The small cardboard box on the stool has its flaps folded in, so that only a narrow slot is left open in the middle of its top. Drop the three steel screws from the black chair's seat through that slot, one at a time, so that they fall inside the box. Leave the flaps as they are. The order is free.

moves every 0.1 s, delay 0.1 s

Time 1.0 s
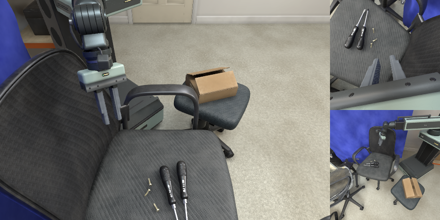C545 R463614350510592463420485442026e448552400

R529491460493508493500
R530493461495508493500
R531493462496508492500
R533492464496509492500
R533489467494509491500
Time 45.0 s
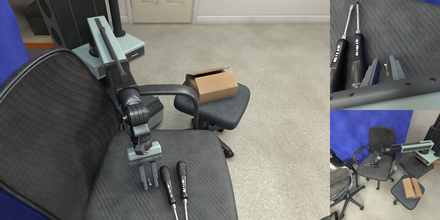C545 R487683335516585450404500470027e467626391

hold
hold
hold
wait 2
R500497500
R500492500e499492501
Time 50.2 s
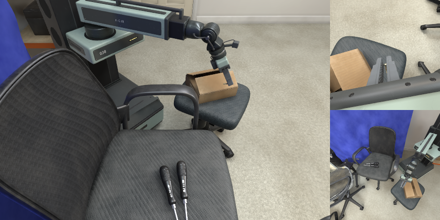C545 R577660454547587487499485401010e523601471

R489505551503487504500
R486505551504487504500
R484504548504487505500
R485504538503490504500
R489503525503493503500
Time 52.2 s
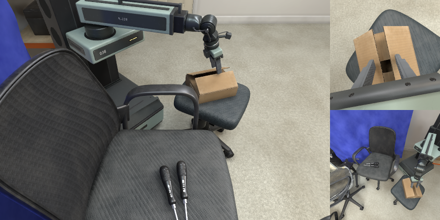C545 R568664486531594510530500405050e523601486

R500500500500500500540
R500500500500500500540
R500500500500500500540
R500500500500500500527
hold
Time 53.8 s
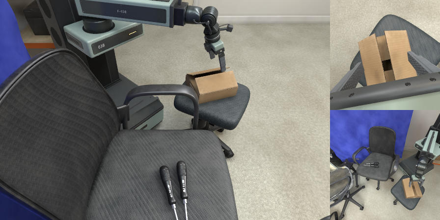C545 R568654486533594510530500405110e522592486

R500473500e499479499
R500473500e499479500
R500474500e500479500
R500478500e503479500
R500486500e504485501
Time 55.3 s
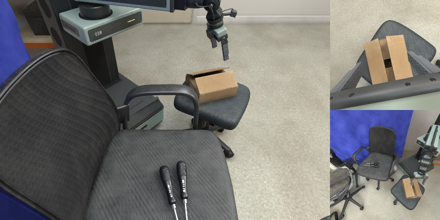C545 R568639486531594510530500405110e523576486

done
